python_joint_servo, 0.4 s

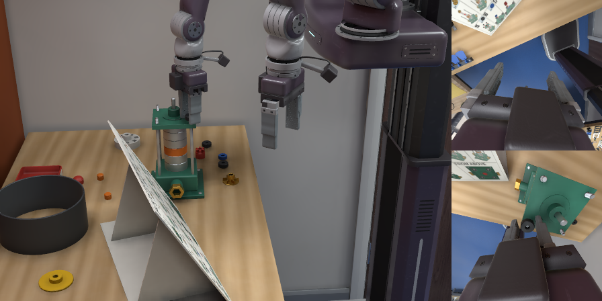R joints -27 54 19 87 0 19 2, 430 4 218, 0 0 -100, 44 -90 0, 36. L joints 36 21 28 129 2 2 -72, 259 333 314, 0 0 -100, -57 -82 0, 94. Torso joints 936. Base. Camera 466 1516 855, -7 -90 -44, -100 8 -1
right.servo_j([-0.480, 0.940, 0.337, 1.521, -0.001, 0.338, 0.027])
right.gripper.move(0.036)
left.servo_j([0.628, 0.359, 0.482, 2.257, 0.029, 0.040, -1.260])
left.gripper.move(0.094)
torso.move(0.936)
base.move(0.000, 0.000, 0.000)

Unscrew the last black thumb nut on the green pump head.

right.servo_j([-0.478, 0.936, 0.344, 1.514, 0.007, 0.344, 0.916])
